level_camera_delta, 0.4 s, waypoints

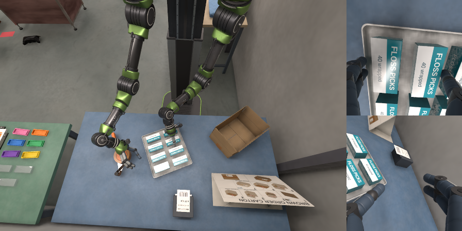R -246 943 145, 68 36 -64, -26 -70 -67, 68, tips 0 -44 146, 12 42 147, -12 42 147. L -42 1088 347, 0 100 0, 34 0 -94, 126, tips 0 74 145, 12 -72 146, -12 -72 146. Base. Camera 1910, -2 91 42, 100 3 0

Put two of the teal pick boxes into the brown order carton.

R500500500500500500501i500500500m500500500 L500509500500500500500t500499500i500501500m500501500 B500500500
